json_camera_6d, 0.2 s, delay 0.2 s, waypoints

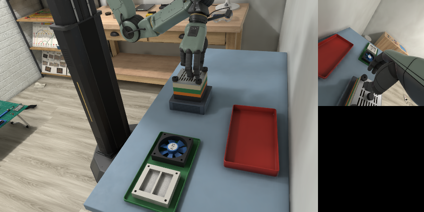R 143 -132 884, 11 79 60, -45 58 -68, 39, tips 19 27 148, 30 85 150, 8 85 150, -13 48 79. Camera 623, -12 -79 -60
{"arm": {"position": [0.143, -0.132, 0.884], "rotation": [0.888, 0.189, -0.420, -0.446, 0.579, -0.682], "gripper": 0.039, "thumb": [0.019, 0.027, 0.148], "index": [0.030, 0.085, 0.150], "middle": [0.008, 0.085, 0.150], "ring": [-0.013, 0.048, 0.079]}}

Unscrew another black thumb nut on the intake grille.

{"arm": {"position": [0.145, -0.128, 0.885], "rotation": [0.888, 0.189, -0.419, -0.445, 0.579, -0.683], "gripper": 0.039, "thumb": [0.019, 0.027, 0.148], "index": [0.030, 0.084, 0.150], "middle": [0.008, 0.086, 0.150], "ring": [-0.013, 0.048, 0.080]}}
